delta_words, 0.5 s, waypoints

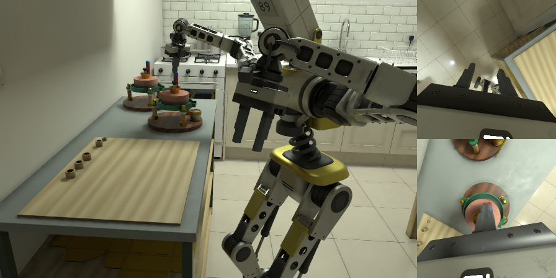R -156 313 1696, -17 97 20, 77 0 63, 0. L 89 281 698, -24 95 -19, -63 0 77, 50. Base. Camera 575, 1 37 93, 100 -2 0

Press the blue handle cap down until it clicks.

R down 17 away 1 tipaway 0 L away 1 B500500500
